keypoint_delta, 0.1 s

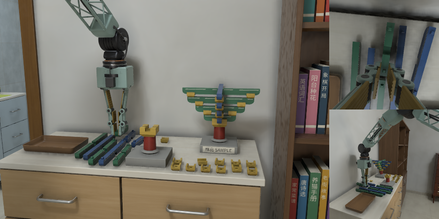R -184 322 1264, 1 100 1, 97 0 -23, 15. Camera 378, 0 19 98, 100 1 0

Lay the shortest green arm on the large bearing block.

R503476493515501499485501501
